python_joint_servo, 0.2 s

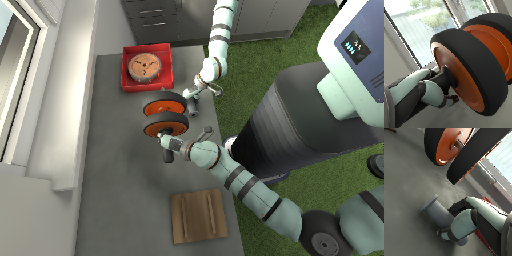R joints 43 53 -77 106 33 -66 105, 433 -190 855, 0 6 -100, 100 0 0, 23, tips 13 19 104, 18 55 105, 4 55 105. L joints 51 26 -70 75 -2 -28 100, 564 -32 929, 30 -46 -84, -84 28 -46, 0, tips 16 -29 105, 17 -35 77, 4 -25 65. Torso joints 365. Base. Camera 509 190 1521, -8 -38 -92, -97 23 -1
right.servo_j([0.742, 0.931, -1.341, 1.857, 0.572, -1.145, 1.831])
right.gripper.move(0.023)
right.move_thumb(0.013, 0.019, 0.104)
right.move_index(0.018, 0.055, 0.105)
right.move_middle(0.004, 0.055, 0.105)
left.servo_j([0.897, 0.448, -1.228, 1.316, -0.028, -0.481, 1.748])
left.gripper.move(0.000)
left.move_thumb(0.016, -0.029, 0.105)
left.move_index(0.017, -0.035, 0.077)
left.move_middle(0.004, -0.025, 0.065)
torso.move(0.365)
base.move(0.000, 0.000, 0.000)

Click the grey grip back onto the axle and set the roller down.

right.servo_j([0.742, 0.932, -1.341, 1.859, 0.572, -1.146, 1.832])
right.gripper.move(0.000)
right.move_thumb(0.019, 0.063, 0.080)
right.move_index(0.017, 0.027, 0.091)
right.move_middle(0.004, 0.040, 0.098)
left.servo_j([0.896, 0.453, -1.226, 1.323, -0.025, -0.479, 1.751])
left.move_thumb(0.016, -0.032, 0.105)
left.move_index(0.017, -0.034, 0.075)
left.move_middle(0.005, -0.027, 0.056)
